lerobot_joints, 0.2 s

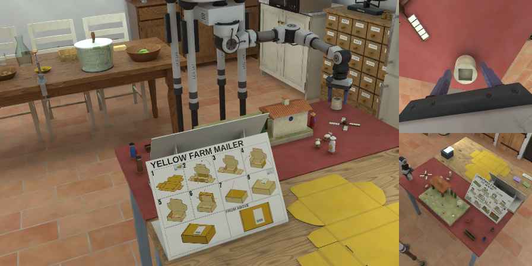R joints -88 91 98 87 88 82 64, 646 399 44, 1 0 -100, -89 -46 -1, 67. Torso joints 632. Base. Camera 2069 -923 847, -82 33 -46, 40 92 -5
{"j1.pos": -87.9, "j2.pos": 90.9, "j3.pos": 97.6, "j4.pos": 87.0, "j5.pos": 88.5, "j6.pos": 82.0, "j7.pos": 63.9, "grip.pos": 61, "t1.pos": 632.5, "forward.pos": 0.0, "left.pos": 0.0, "turn_left.pos": 0.0}

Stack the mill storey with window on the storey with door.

{"j1.pos": -87.8, "j2.pos": 90.0, "j3.pos": 98.4, "j4.pos": 86.8, "j5.pos": 89.3, "j6.pos": 81.1, "j7.pos": 63.9, "grip.pos": 61, "t1.pos": 632.5, "forward.pos": 0.2, "left.pos": -0.1, "turn_left.pos": 0.0}
